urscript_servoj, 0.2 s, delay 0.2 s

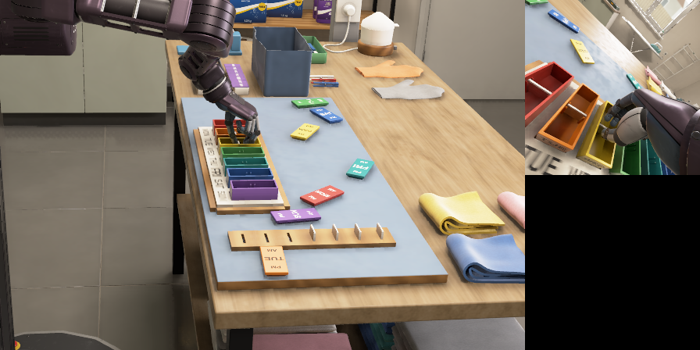R joints 87 19 -123 110 36 -73 119, 470 -17 62, 0 0 -100, 99 -12 0, 11, tips 12 28 105, 20 51 105, 5 51 105, -8 35 53, -19 34 47. Torso joints 744. Base. Camera 219 -1770 773, 16 90 -41, 99 -15 5
servoj([1.5107, 0.3281, -2.1516, 1.9159, 0.6229, -1.2828, 2.0791])
rq_move(221)
set_thumb([0.012, 0.028, 0.105])
set_index([0.020, 0.051, 0.105])
set_middle([0.005, 0.051, 0.105])
set_ring([-0.008, 0.035, 0.053])
set_little([-0.019, 0.034, 0.047])
set_torso([0.744])
set_base([0.000, 0.000, 0.0000])

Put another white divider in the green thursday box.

servoj([1.5842, 0.3812, -2.1469, 1.9794, 0.6659, -1.2725, 2.0473])
rq_move(212)
set_thumb([0.013, 0.026, 0.105])
set_index([0.019, 0.051, 0.106])
set_middle([0.005, 0.052, 0.106])
set_ring([-0.008, 0.034, 0.055])
set_little([-0.018, 0.033, 0.050])
set_torso([0.745])
set_base([0.000, 0.000, -0.0003])
